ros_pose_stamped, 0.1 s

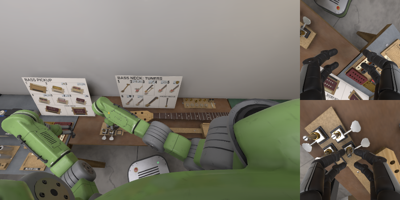R 422 128 60, 0 -3 -100, 67 -74 2, 19, tips 18 -18 146, 18 17 147, -18 17 147, -18 -17 146. L 385 413 133, 0 0 -100, -39 92 0, 57, tips 18 37 146, 18 -37 146, -18 -36 146, -18 37 146. Base. Head -16 57. Camera 100 -17 782, 52 -15 -84, -28 -96 0
right_pose: {position: {x: 0.4221, y: 0.1276, z: 0.0600}, orientation: {x: 0.932, y: 0.362, z: -0.006, w: 0.015}}
right_gripper: {position: 0.0192}
right_thumb: {thumb_x: 0.0184, thumb_y: -0.0181, thumb_z: 0.1462}
right_index: {index_x: 0.0184, index_y: 0.0171, index_z: 0.1470}
right_middle: {middle_x: -0.0184, middle_y: 0.0173, middle_z: 0.1466}
right_ring: {ring_x: -0.0184, ring_y: -0.0172, ring_z: 0.1465}
left_pose: {position: {x: 0.3853, y: 0.4129, z: 0.1328}, orientation: {x: 0.198, y: -0.980, z: 0.001, w: 0.001}}
left_gripper: {position: 0.0574}
left_thumb: {thumb_x: 0.0183, thumb_y: 0.0365, thumb_z: 0.1464}
left_index: {index_x: 0.0184, index_y: -0.0369, index_z: 0.1464}
left_middle: {middle_x: -0.0184, middle_y: -0.0362, middle_z: 0.1460}
left_ring: {ring_x: -0.0184, ring_y: 0.0366, ring_z: 0.1459}
base: {forward: 0.0000, left: 0.0000, turn_left: 0.000}
head: {pan: -0.279, tilt: 0.995}

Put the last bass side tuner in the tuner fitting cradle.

right_pose: {position: {x: 0.4227, y: 0.1268, z: 0.0872}, orientation: {x: 0.934, y: 0.358, z: -0.007, w: 0.015}}
right_gripper: {position: 0.0261}
right_thumb: {thumb_x: 0.0184, thumb_y: -0.0211, thumb_z: 0.1462}
right_index: {index_x: 0.0184, index_y: 0.0211, index_z: 0.1460}
right_middle: {middle_x: -0.0184, middle_y: 0.0213, middle_z: 0.1466}
right_ring: {ring_x: -0.0184, ring_y: -0.0210, ring_z: 0.1465}
left_pose: {position: {x: 0.3852, y: 0.4129, z: 0.1328}, orientation: {x: 0.198, y: -0.980, z: 0.000, w: 0.000}}
left_gripper: {position: 0.0578}
left_thumb: {thumb_x: 0.0183, thumb_y: 0.0367, thumb_z: 0.1464}
left_index: {index_x: 0.0184, index_y: -0.0373, index_z: 0.1464}
left_middle: {middle_x: -0.0184, middle_y: -0.0365, middle_z: 0.1461}
left_ring: {ring_x: -0.0184, ring_y: 0.0369, ring_z: 0.1460}
base: {forward: 0.0001, left: 0.0000, turn_left: 0.000}
